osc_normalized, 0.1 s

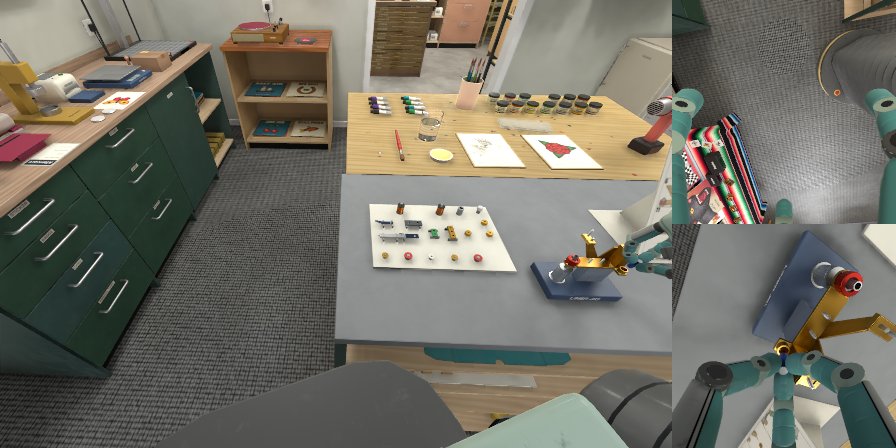R 239 -689 126, 19 -7 -98, 92 -34 21, 5, tips 0 -11 146, 9 5 146, -9 5 146. L 335 442 397, 0 0 -100, 0 -100 0, 142, tips 0 82 147, 71 -41 147, -71 -41 147. Base. Head -18 45. Camera 100 -26 566, 67 -22 -71, -31 -95 0

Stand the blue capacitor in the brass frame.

[0.004, -0.001, -0.013, 0.000, 0.000, 0.000, 1.00, 0.000, 0.000, 0.000, 0.000, 0.000, 0.000, 0.000, 0.000, 0.000, 0.000, 0.000, 0.000, 0.000, 0.000, 0.000, -1.00, 0.000, 0.000, 0.000, 0.000, 0.000, 0.000, 0.000, 0.000, 0.000, 0.000, 0.000, 0.000, 0.000, 0.000]
